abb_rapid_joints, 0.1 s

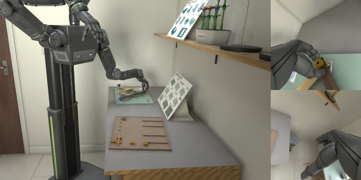R joints -2 123 23 116 -74 62 -141, 453 -305 582, 0 0 -100, 100 0 0, 81, tips 13 -10 103, 18 89 104, 3 90 105, -11 90 102, -24 88 86. L joints 9 14 79 74 -4 -52 -4, 217 690 61, 0 0 -100, -24 -97 0, 30, tips 13 -18 105, 20 -60 106, 5 -61 105, -8 -34 56, -18 -32 49. Torso joints 916. Base. Camera 1067 -1019 657, -46 83 -30, 87 50 3
T_ROB_R: MoveAbsJ [-1.7,122.5,23.3,116.1,-74.3,62.2,-140.5], vmax, fine, tool0;
T_ROB_R: g_MoveTo 80.6;
T_ROB_R: Set_thumb [12.6,-10.4,103.3];
T_ROB_R: Set_index [17.7,89.0,104.3];
T_ROB_R: Set_middle [3.3,89.6,105.3];
T_ROB_R: Set_ring [-10.5,89.9,102.2];
T_ROB_R: Set_little [-23.7,87.8,85.8];
T_ROB_L: MoveAbsJ [9.4,14.3,79.1,73.6,-4.2,-52.4,-3.7], vmax, fine, tool0;
T_ROB_L: g_MoveTo 29.7;
T_ROB_L: Set_thumb [13.0,-18.0,104.8];
T_ROB_L: Set_index [20.3,-60.2,105.8];
T_ROB_L: Set_middle [5.0,-60.5,105.4];
T_ROB_L: Set_ring [-8.0,-34.1,55.5];
T_ROB_L: Set_little [-17.8,-32.5,49.4];
Set_torso [915.6];
Set_base [0.0,0.0,0.0];

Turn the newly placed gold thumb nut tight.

T_ROB_R: MoveAbsJ [-1.6,122.5,23.3,116.2,-74.3,62.3,-140.5], vmax, fine, tool0;
T_ROB_L: MoveAbsJ [9.4,14.3,79.0,73.5,-4.1,-52.4,-3.7], vmax, fine, tool0;
T_ROB_L: g_MoveTo 18.6;
T_ROB_L: Set_thumb [13.0,-24.0,104.8];
T_ROB_L: Set_index [20.3,-53.2,105.8];
T_ROB_L: Set_middle [5.0,-55.5,105.4];
T_ROB_L: Set_ring [-8.1,-34.1,55.0];
T_ROB_L: Set_little [-17.7,-32.4,49.4];
